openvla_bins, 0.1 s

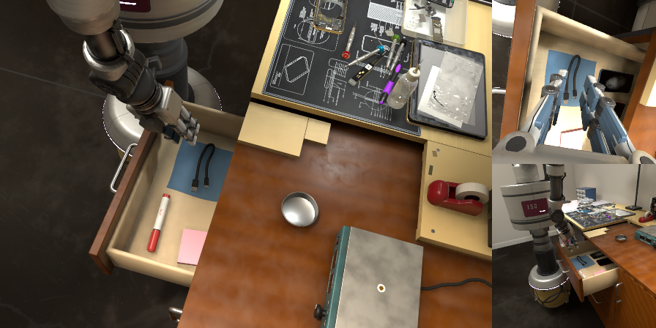R -135 -70 964, 29 33 90, 94 10 -33, 28. Camera 1523, 9 -47 -88

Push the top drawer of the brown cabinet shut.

114 126 116 123 128 130 32
